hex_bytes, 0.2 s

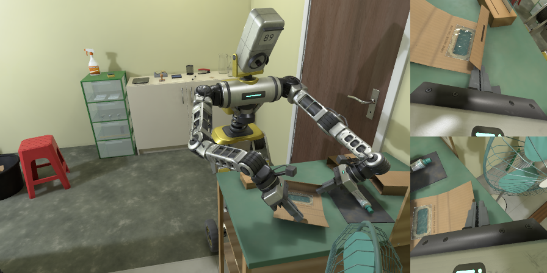R 254 559 590, 64 70 -31, -31 -13 -94, 3. L 404 619 785, -71 67 22, 30 0 95, 1. Base. Camera 638, -2 44 90, 100 4 0

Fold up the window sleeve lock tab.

88C7E5770800800800F01800800800800800800FFF800800800
